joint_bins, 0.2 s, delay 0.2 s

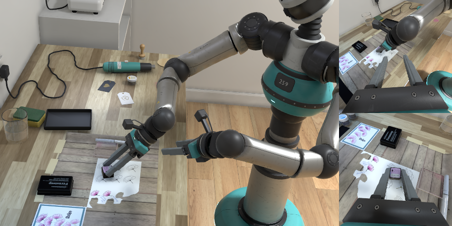R joints 49 36 -62 87 14 -75 -103, 578 -240 27, 64 -32 -70, -45 -89 0, 32. L joints 57 21 -48 79 94 -71 130, 476 -77 158, -1 -82 -57, -100 1 0, 45. Torso joints 166. Camera 1252 624 983, -60 -57 -56, -72 69 8

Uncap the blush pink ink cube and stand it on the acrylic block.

125 145 137 156 143 130 127 1 128 128 128 128 128 128 128 143 128
